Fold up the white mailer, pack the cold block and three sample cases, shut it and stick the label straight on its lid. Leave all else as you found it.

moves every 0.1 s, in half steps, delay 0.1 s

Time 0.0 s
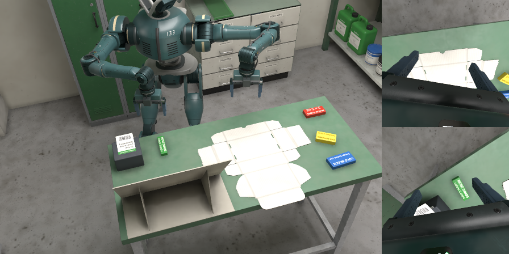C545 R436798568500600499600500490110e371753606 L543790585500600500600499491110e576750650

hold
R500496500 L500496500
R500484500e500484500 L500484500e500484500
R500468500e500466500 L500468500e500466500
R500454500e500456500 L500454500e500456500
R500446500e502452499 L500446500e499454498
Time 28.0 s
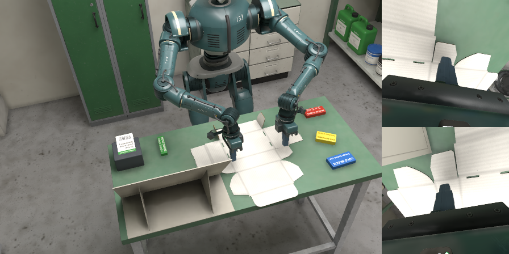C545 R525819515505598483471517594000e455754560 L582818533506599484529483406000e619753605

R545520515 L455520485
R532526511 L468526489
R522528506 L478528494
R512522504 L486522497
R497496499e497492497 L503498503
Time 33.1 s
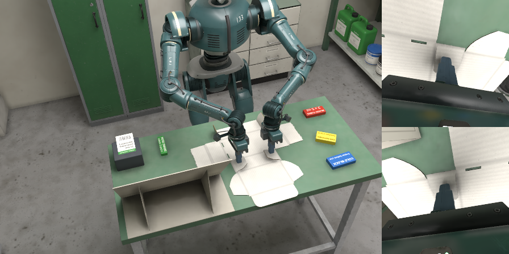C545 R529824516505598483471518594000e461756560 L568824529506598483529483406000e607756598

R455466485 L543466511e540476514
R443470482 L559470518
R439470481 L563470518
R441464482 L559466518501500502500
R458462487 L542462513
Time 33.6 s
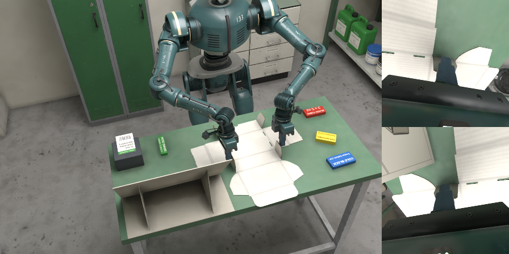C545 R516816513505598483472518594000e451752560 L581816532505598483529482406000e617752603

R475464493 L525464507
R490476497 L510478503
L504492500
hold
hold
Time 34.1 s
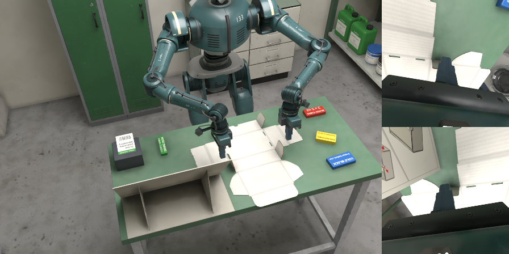C545 R512810511505598483472518594000e445749560 L586810534505598483529483406000e622749606

hold
hold
R512500502505500496540 L480496510504500505540
R525498503510498494540 L459490523506500510540
R529496503512498493540 L434486535509502518540
R527496502512498493540 L415486540511502522540e491504493
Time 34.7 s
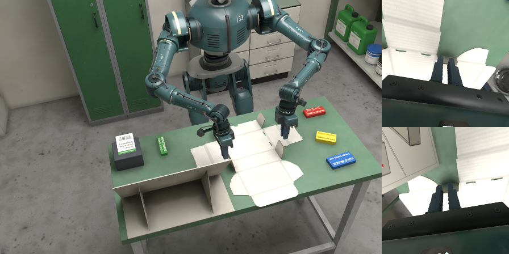C545 R515810512508599488471514595017e447750560 L580808537500599486530487405016e622749606

R527496502512498493540 L398496536508502525540e486512493
R525496503512498491540 L388504527502502527539e478522489
R519498503507500495540 L384512523500500528500e472534490
R507500501502500499536 L386516517498500529500e470534490
R500500500500500500500 L397520513499500524500
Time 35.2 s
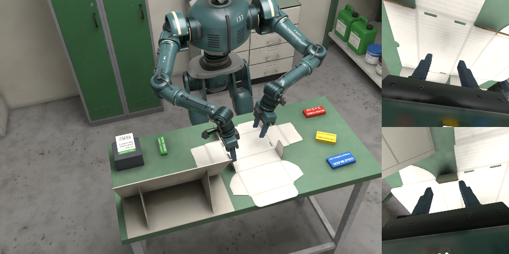C545 R521809512514599497471507595062e453750559 L551809545476597490530498405061e617754604

L410524508499500520500
L429534500498500512500
R500502500 L446544494498500505500
R500516500 L457548489
R500534500 L463548489
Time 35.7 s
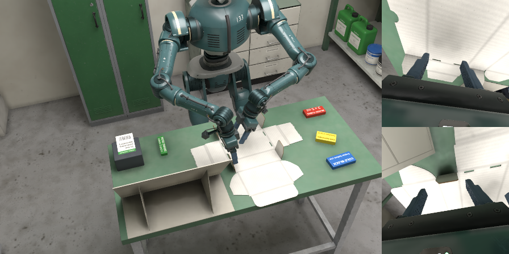C545 R521810512514599497471507595084e453750559 L531818545465593489530500405068e607762601

R500544500 L475540491
R499548503 L486532497
R499544503e503514503 L496526500
R499538503 L500524500
R500520500 L500524500
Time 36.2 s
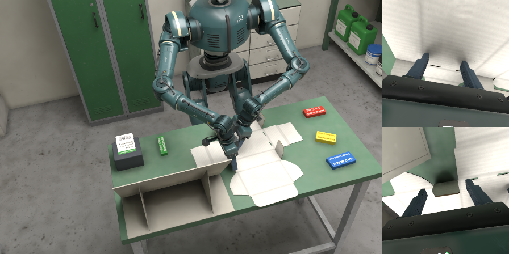C545 R521821513514599497471507595084e454755560 L527828544465593489530500405068e600767600

R499508503 L500526500
R496502510 L500526500
R493500520
R491488525
R491476525
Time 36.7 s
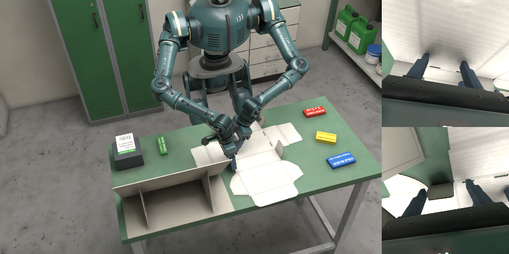C545 R520821516514599496471508595085e451755561 L527828543464593488530499405068e600768600

R489472532
R487474537
R485480543
R485486545
R484494547 L500526500
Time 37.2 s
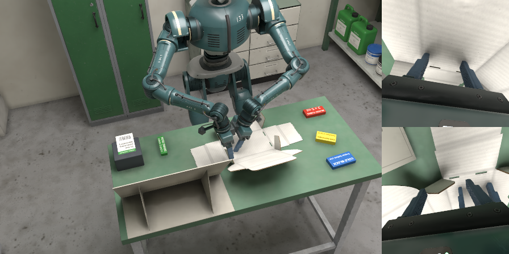C545 R517814525514599495471509595085e442753562 L527828543464593488530499405068e600768600

R484502547e471492507
R484510547
R484516545
R484522541
R487522533
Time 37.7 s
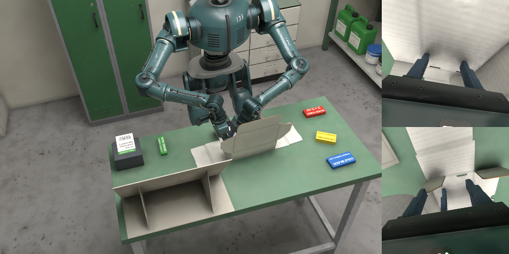C545 R514814536514599495471509595084e436752564 L527828543464593488530499405068e600768600

R492500518503500501500
R495480509501500502526
R497464508497500499500
R495462515495500498500
R488474535490500497500
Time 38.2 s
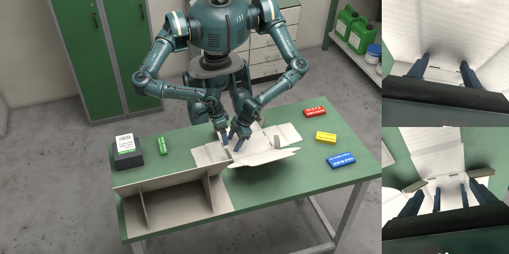C545 R512810541515599493471511595103e432751565 L527828543464593488530499405068e600768600

R484486552488500496500
R483494550490500496500
R487496537494500496500
R493498520497500499500
hold
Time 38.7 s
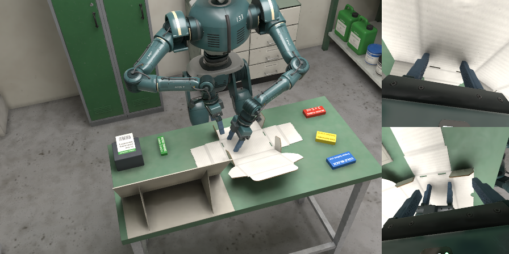C545 R509806552518597484472521594110e424750569 L527828543464593488530499405068e600768600

hold
hold
hold
hold
R500504494
R499506492
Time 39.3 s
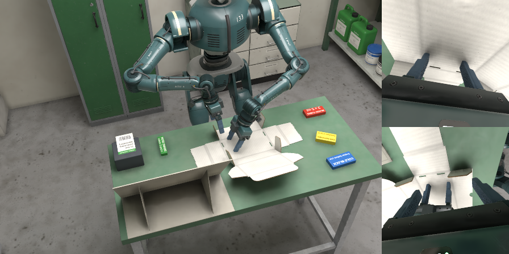C545 R509806552518597484472521594110e424750569 L527828543464593488530499405068e600768600

hold
hold
hold
R495516509
R490534519
R491546516
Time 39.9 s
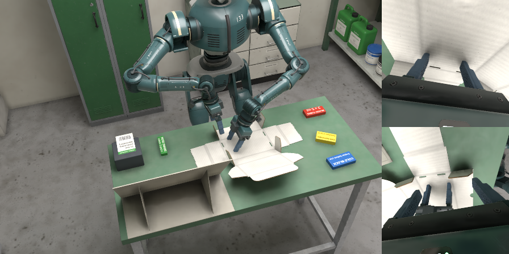C545 R508807553518597484472521594110e424750570 L527828543464593488530499405068e600768600

R496550506
R499546498
R500538496e503510501
R504522488e507504497
R506506476499500498500e507498495
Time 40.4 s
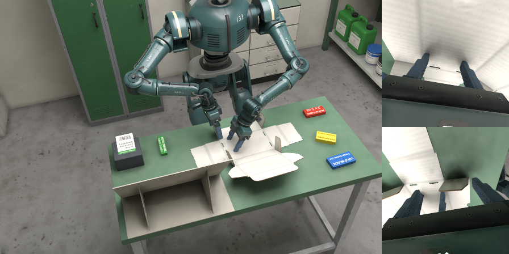C545 R507819555517597484472521594110e424755571 L527828543464593488530499405068e600768600

R507488474
R507476469497500499500
R511470463496500500500
R512470459
R514476454
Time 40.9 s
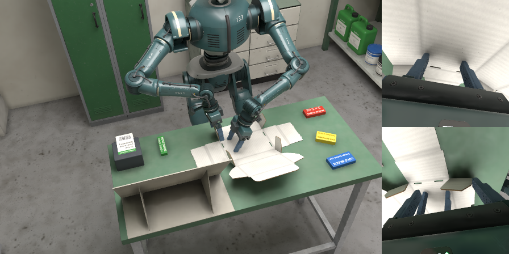C545 R509815550518597484471520593110e425753570 L527828543464593487530499405068e600768600

R513482452
R513488447493502499500
R513496445
R513504447
R514512449495500498500
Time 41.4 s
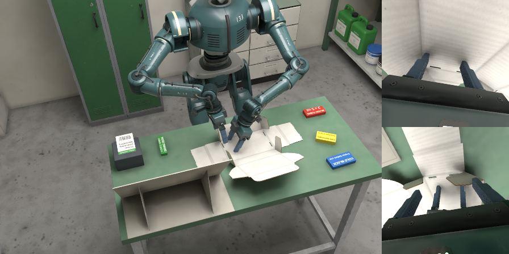C545 R512809539518597483471522593110e430751566 L527828543464592487530499405068e600768600

R513518452
R510524455
R507526463501500502500
R503524471506500504500
R503526471509500505500
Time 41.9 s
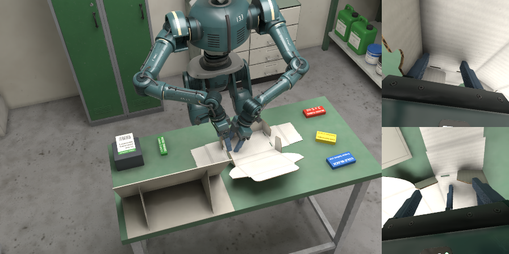C545 R515811531518597485471520594110e435752564 L527828543464592487530499405067e600768600

R501528476509502505485
R496524491
R492520512496500500460
R489520526496498500462e480500508
R490524528501500502460
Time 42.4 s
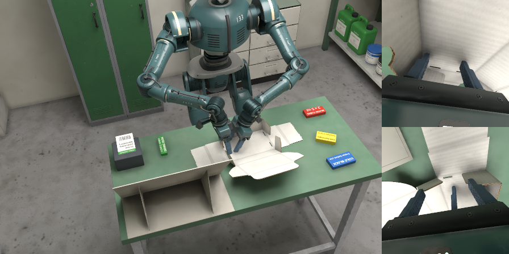C545 R515812528516598490471515595089e438752563 L527828543464592487530499405067e600768600

R491530527510500504462
R491534527520500507465
R492538523530498510500
R492538518535498512500
R494534511525500509500
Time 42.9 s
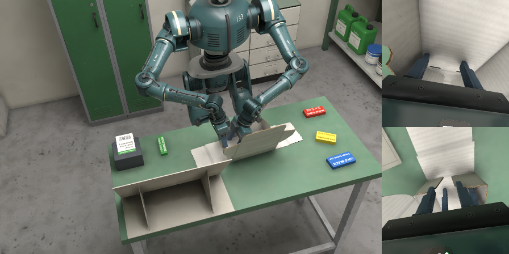C545 R514814535513599501470503595035e438752563 L527828543464592487530498405067e600768600

R496530506
hold
hold
L503506507
L510486509504502499460
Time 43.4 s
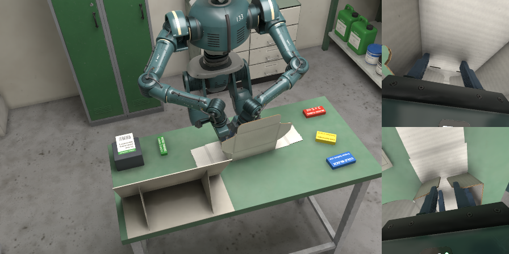C545 R513814535511599508470496595034e440752563 L527828543464592487530498405067e600768600

L518454508504498499460e527472498
L527428504506492498460e532458494
L535436507510482492460
L545452510513474489460
L548460513516470485464
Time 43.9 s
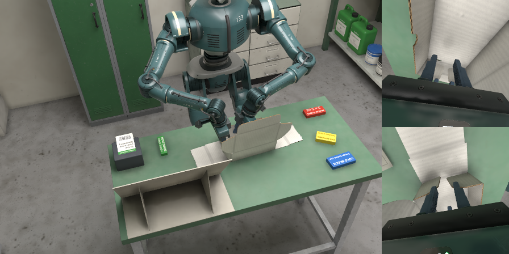C545 R513814535511599508470496595034e440753563 L533814546469595489539502408031e606761600

L551464514516468485500
L550470512514468486500
L553476513513466489500
L555484513512464491500
L556490512510464492500
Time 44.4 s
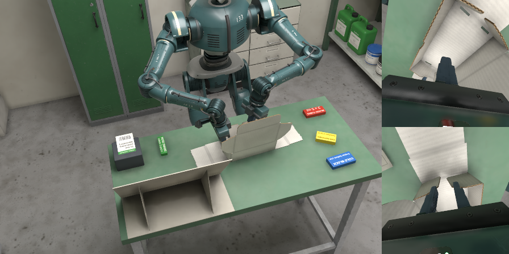C545 R513814535511599508470496595034e440753563 L547805550483598493565506425000e613754601

L558496511510464492500
L558500511508464493500
L558502511506464493500e532488522
L558502511506464493500
L558500511506464493500
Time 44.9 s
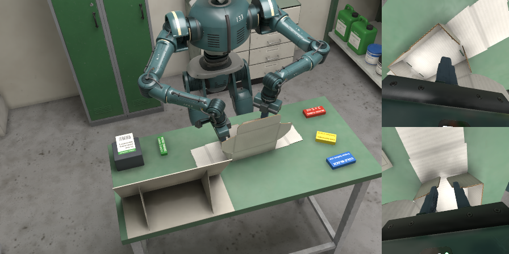C545 R513814535511599508471496595034e440752563 L562804554491599495587505451000e621752606

L558502511508464493500
L558504511507462495500
L561506512507462495500
L563510513507464495500
L566516515505464496500
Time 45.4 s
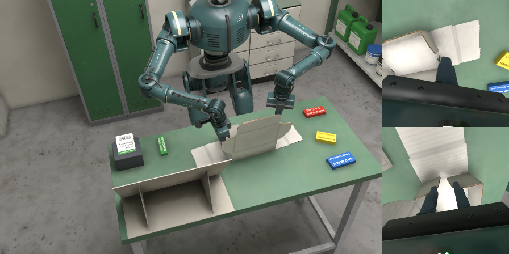C545 R513814535511599508471496595034e440752563 L578804559498600498599502484000e629750613

L572524514503462497500
L579530514503462497500
L579536516502464499500e531502546
L575540515502468499500
L561534512502474499500
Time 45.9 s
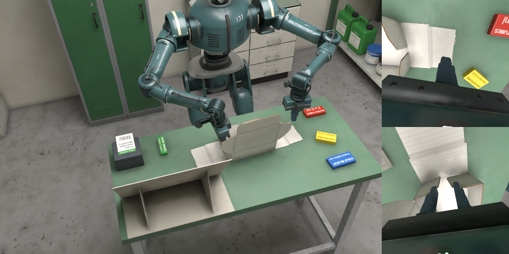C545 R513814535511599508471496595034e440752563 L598811564500600500598500518000e638752624

L544526508500480500500
L522514502
L508506499
hold
hold
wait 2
